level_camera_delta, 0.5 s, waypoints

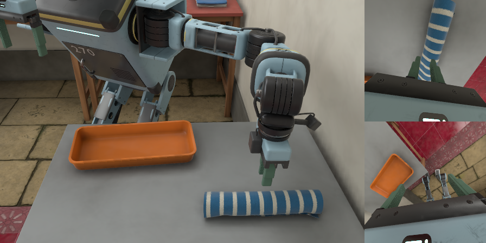R -394 325 766, 0 100 0, -90 0 43, 110. L 187 526 520, 1 100 0, -1 0 -100, 25. Base. Camera 616, 0 59 81, 100 0 0

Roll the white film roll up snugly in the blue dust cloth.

R500500500500500500500 L500501513500500501500 B499500500
